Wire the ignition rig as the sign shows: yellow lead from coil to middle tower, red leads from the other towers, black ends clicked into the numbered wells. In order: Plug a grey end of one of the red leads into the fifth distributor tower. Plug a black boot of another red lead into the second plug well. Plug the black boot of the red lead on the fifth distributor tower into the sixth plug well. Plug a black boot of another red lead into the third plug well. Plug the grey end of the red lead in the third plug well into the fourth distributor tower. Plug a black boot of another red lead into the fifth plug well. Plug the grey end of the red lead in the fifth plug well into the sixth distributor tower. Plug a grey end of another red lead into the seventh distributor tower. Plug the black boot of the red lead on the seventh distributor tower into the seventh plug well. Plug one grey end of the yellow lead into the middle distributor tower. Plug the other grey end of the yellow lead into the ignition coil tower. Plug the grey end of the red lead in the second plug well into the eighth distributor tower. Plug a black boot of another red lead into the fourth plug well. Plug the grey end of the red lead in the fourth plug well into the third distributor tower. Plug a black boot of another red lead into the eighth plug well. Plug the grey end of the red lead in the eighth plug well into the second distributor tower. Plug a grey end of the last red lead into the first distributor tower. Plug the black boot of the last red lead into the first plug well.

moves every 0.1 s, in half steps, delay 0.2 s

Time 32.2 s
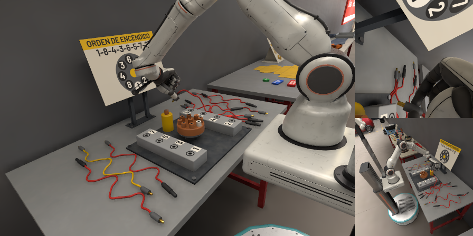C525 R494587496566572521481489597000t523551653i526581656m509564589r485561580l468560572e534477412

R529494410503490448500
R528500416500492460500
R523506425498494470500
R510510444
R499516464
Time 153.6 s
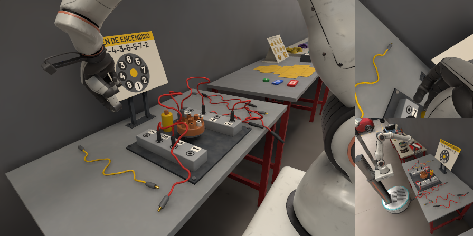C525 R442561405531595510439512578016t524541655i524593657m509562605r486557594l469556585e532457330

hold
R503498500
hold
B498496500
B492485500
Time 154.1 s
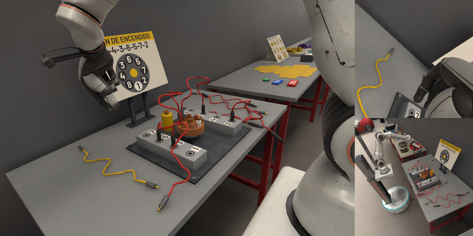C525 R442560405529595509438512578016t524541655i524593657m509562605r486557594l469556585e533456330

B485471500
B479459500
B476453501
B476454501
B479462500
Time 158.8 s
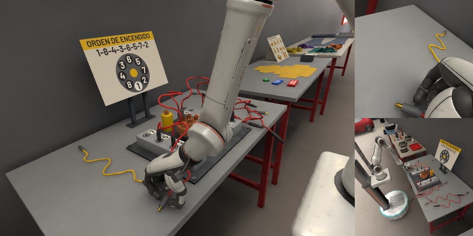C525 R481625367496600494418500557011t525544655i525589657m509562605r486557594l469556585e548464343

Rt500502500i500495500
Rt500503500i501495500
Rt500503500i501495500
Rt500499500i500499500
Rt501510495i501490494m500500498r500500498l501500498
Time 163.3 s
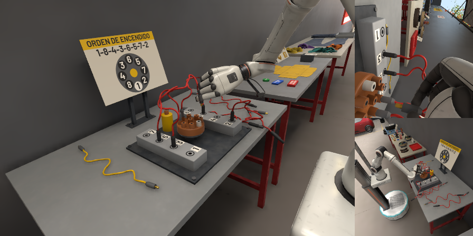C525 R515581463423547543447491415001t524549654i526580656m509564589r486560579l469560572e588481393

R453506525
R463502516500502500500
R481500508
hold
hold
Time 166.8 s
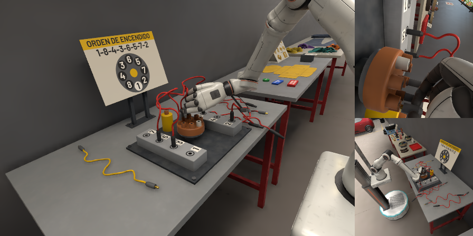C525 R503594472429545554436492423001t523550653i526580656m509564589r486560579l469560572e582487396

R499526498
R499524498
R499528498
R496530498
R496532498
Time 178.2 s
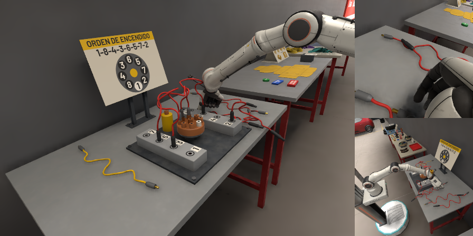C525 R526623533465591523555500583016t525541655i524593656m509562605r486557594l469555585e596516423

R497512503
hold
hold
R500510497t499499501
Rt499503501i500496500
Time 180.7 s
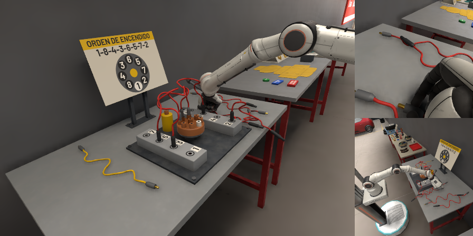C525 R524626534465591524556500583000t525550654i526579657m509561594r486558584l470558576e595520423

R507494502m500502498r499502498l500501498
R512494511
R516496518t504528484m500502498r500502499
R517498523t503524487i505477485m500501497r500502498l500501498
R513496518t502520490i504481488m500501496r500501497l500501497
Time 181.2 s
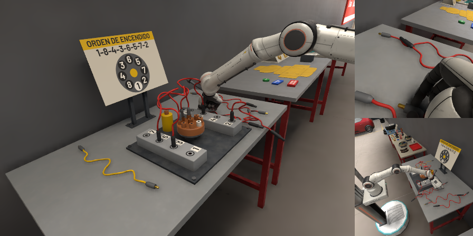C525 R526626536466591524556500583000t525550654i526579657m509563590r486560580l469559573e596520424

R508496509t502516492i503484491m500501497r500501497
Rt501513494i502487493m500501499r499501499l500500499
R503498497500500500500i503487493m500500501l501500501
hold
R502498499t501508496i502492496l501500501
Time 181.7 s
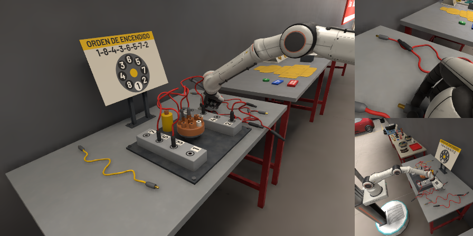C525 R528625539466591524556500583002t525549654i526579657m509565586r486561577l468560570e597521425

Rt500501499i499498499m500500499r500500499l500500499
Rt500499500i499501500
Rt500499500i499502500
Rt501498500i500502500
Rt500498500i499502500
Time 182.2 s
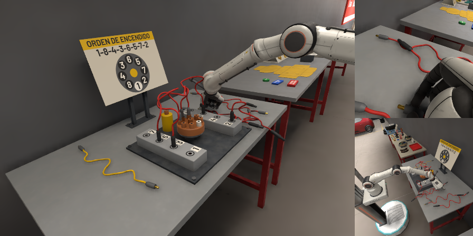C525 R528625539466591523556500583004t524548655i526581657m509565586r485561577l468560570e597521425

Rt500493500i499509499m500498507r500500504l500500504
Rt500492500i499511499m500498512r500498505l502497508
Rt500495500i499508499m500500511r500496511l501497506
Rm500500509r500498505l501498506
Rm500499507r500498508
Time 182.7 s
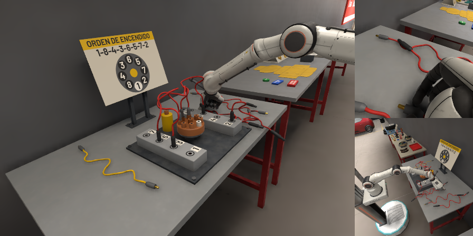C525 R528625539466591523556500583015t525540655i525591656m509562595r486560582l468558575e597521425

Rt500501500m500499506r500499507l502497505
Rl502498505
hold
R502496499m499500501l500500502
R502488499
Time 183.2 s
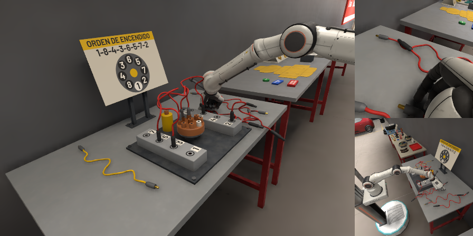C525 R528625539466591523556500583016t525541655i524593656m509562604r486557593l470555583e597521425

R502484499l500500501
R502488499
hold
hold
hold
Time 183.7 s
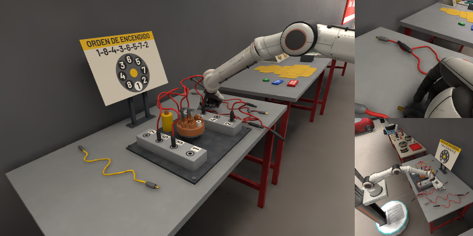C525 R528623539466591523556500583015t525541655i524593656m508562605r486557593l469555584e597519425

hold
R500498497
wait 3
R511492491499504498500
R517490486496506495500
R509502492
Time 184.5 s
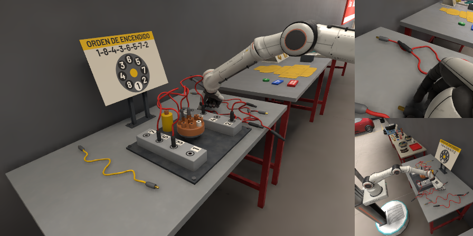C525 R529623538466591523557500582015t525541655i524593656m508562605r486557593l469555584e597518425

R500520500
R495522504
R496510501
R499502498
hold
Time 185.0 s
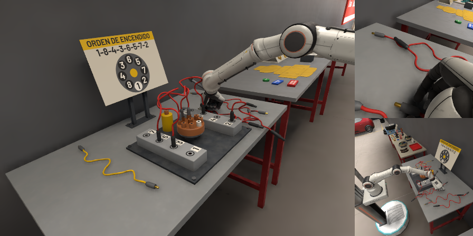C525 R529626538468592523558500581015t525541655i524593656m508562605r486557593l469555584e596522425

hold
Rt500505500i501496500
hold
Ri500496500
Ri500495500
Rt499502500
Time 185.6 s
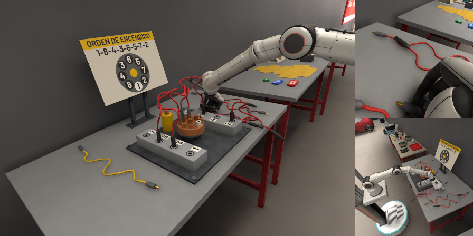C525 R529627538468592523558500581010t525544655i525590656m508562605r486557593l469555584e596522425

Rt499502500i500495500
Rt499503500i500495500
Rt500504500i501495500
Ri501495500
Rt500499500i500499500
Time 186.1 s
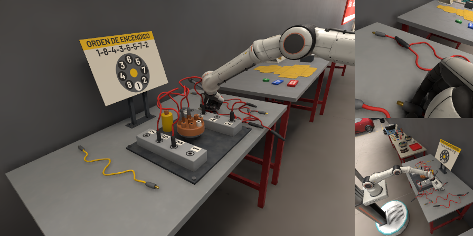C525 R529626538468592523558500581004t524548655i525584657m508562605r486557593l469555584e596522425

Rt501510495i502489494m500500498r500501498l501501498
Rt502522489i504479487m501500495r500500496l501501496
R500500500t504530484i506473482r500500496
Rm500500495r500500496l501501496
R503500500m500500496r500500496l501501497
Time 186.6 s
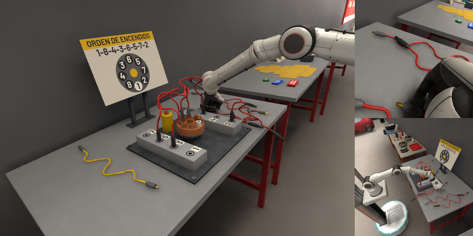C525 R529627538468592523558500581000t524550654i526580656m509562601r486557590l470556581e596522425

Rm500500496r500501496l501501497
R502500499m500500496r500501496l500501497
Ri506474484m500500496r500501496l500501497
R502500499m500500496r500501496l500501497
Rm500501496r500501496l500501497
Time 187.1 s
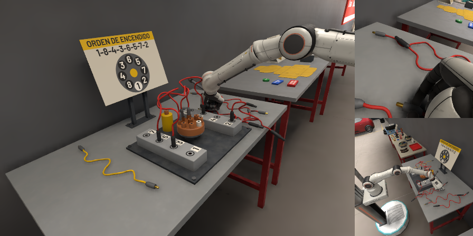C525 R529627538468592522558500581000t524550654i526580656m509562594r486558584l470558576e596522425

hold
R504484499m500502498r499502498l500501498
R506456500
R517426501
R538406504497502500500
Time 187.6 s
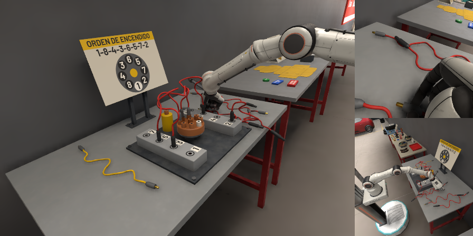C525 R529625538468592523558500581000t524550654i526580656m509563590r486559580l469559573e597519425

R556400507497498497500t504526486i505476485m500500499r500502499
R562402505501492492500t504528484i506473483
R564406498504484486500r500501499
R564404492507476478500
R561404482510470475500
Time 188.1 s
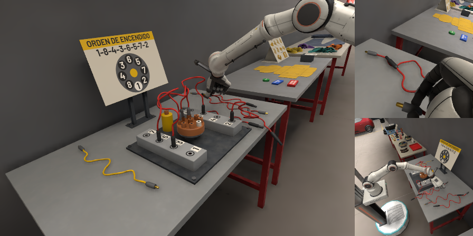C525 R542600539471593522555497583000t524550654i526580656m509564589r486561579l469560572e606495421

R558406469514466473500
R553410455515464471500
R542418441514464473500
R531430429514462473500
R519442418515460471500
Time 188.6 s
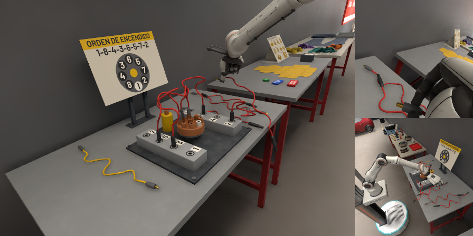C525 R559573530487595529520474594000t524550654i526580656m509564589r486561579l469560572e620471407

R508456414516460473500
R500466413518462474500
R496476412519462476500
R491482413519462476500
R488488415519462476500
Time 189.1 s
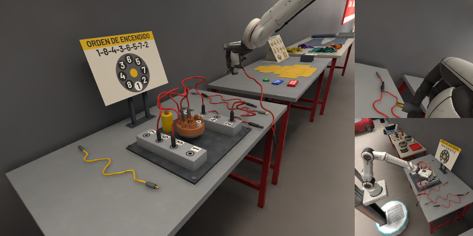C525 R562560508498590543476457587000t524550654i526580656m509564589r486561579l469560572e631456388

R482492418520462477500
R478498419522462476500
R476502423522464476500
R473506426522462476500
R470512428522462476500
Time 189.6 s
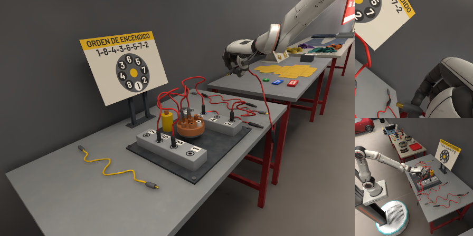C525 R558558488500580560442451565000t524550654i526580656m509564589r486561579l469560572e637452376

R466518432523464478500
R460524434523464478500
R455530438523462475500
R452534444525462476500
R447540450525464476500
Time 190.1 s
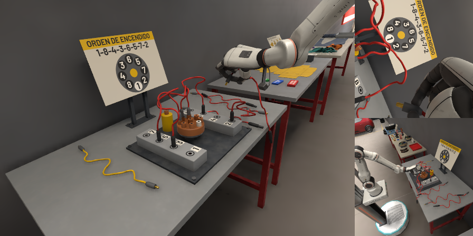C525 R548562469493565576414457529000t524550654i526580656m509564589r486561579l469560572e636452374

R441546458523464475500
R436552465523464475500
R433558473523464475500
R426564490522464476500
R422566514520464477500
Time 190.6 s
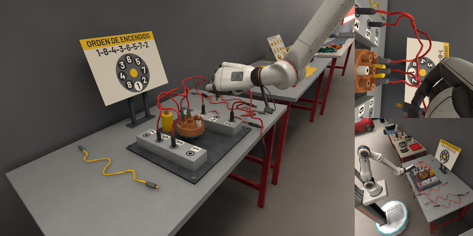C525 R532574458480548585403479489000t524550654i526580656m509564589r486561579l469560572e621458381

R432554537514474483500
R453532556506486492500
R471512556
R484506546
R491502529
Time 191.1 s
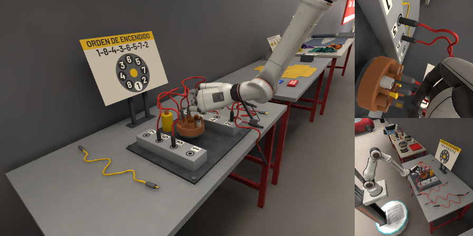C525 R514587467469540586406498467000t524550654i526580656m509564589r486561579l469560572e609469393

R496500514498500501500
hold
Rt504526487i505475485
Rt505529484i506473482
hold
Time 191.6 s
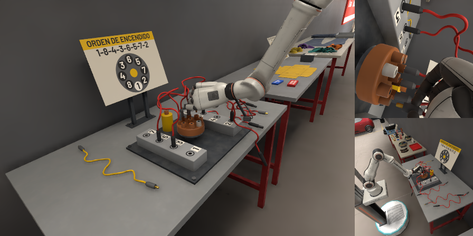C525 R513588470468541586406497467000t524550654i526580656m509564589r486561579l469560572e608470395

hold
hold
hold
hold
hold
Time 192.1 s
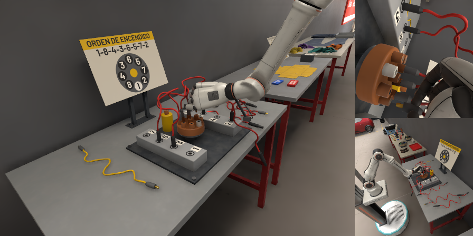C525 R512588470468541586406496467000t524551654i526580656m509564589r486561579l469560572e608471395

hold
hold
hold
R503498500
hold
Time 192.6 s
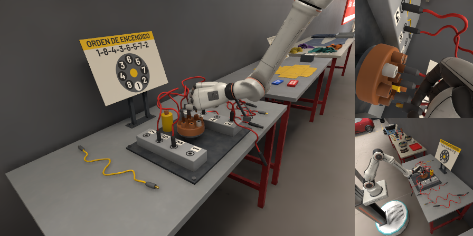C525 R512588470468541586406496467000t524551654i526580656m509564589r486561579l469560572e608471395

hold
hold
hold
hold
hold
hold
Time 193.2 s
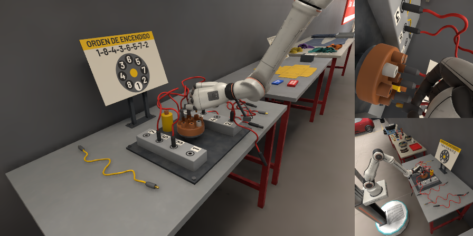C525 R513588471468541586406496467000t524551654i526580656m509564589r486561579l469560572e608471396

hold
hold
R502504496497500500500
R502510496496500501500
R502512496
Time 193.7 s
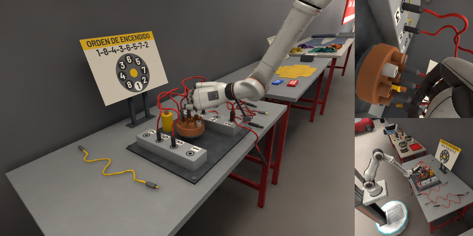C525 R513588470468541586406496467000t524551654i526580656m509564589r486561579l469560572e608471396

R502510499498500501500
R502508499
R503506500
R503504500
hold
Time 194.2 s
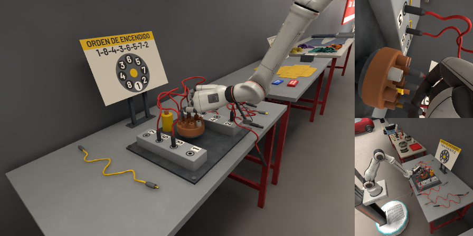C525 R512592470468542585406495467000t524551654i526580656m509564589r486561579l469560572e606472397

hold
hold
R503504500
R503508500
R503512500
R504514499
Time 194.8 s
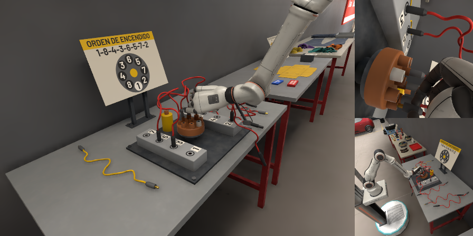C525 R512592470468542585406495467000t523551654i526580656m509564589r486561579l469560572e606473397

R504514499
R506516500
R506520500
R507524499
R508526501
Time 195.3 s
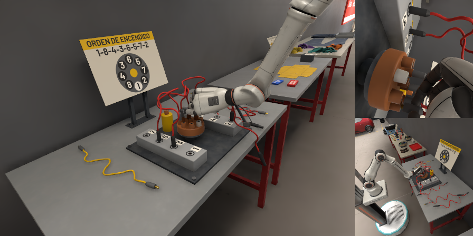C525 R512594470467542585406494467000t522551653i526581656m509564589r486561579l469560572e605474398

R508524501
R508528501
R510532499
R511536501
R511540501
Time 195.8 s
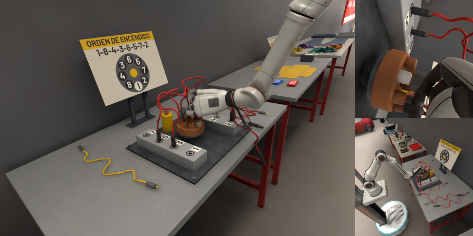C525 R512596470467542585406493466000t520551653i526581656m509564589r486561579l469560572e604476399

R511542501
R513544502
R500500503499500498500
R501498502
R503502503503500497500
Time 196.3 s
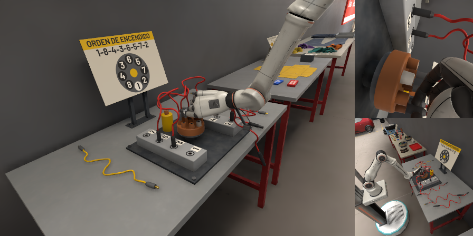C525 R513596470466542584406493466000t517552652i526581656m509564589r486561579l469560572e604476399

hold
hold
hold
R504500502t507522490i504479488
R506500500t502508497i501492497
Rt500499500i500499500
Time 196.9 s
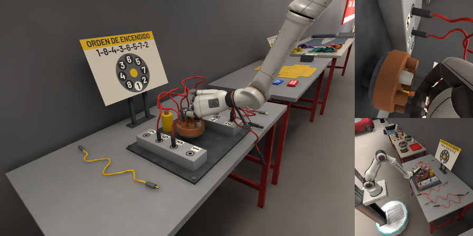C525 R512596470467542584406494466000t519551653i526580656m509564589r486561579l469560572e604475399

R504500502i500501500
Rt500499499i500501499
R503498500t501498499i500502499
R503496497t501494501i499506500m500499503r500499502l500499502
R506496492t504489503i499511500m500499508
R508494485t504493501i499509500m500499508r500497508l501497507
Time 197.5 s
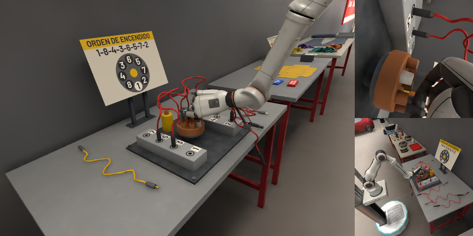C525 R513596469467542585406494467009t519545654i525587656m509563590r486560580l468559573e605475399

R510490478t504498500i499504500m500500509r500498505l501498504
R514488470m499500508r500496506l501498508
R514488467m499499507r500499507
R510492478m500500503l501499506
R503496495m500500502r500501505
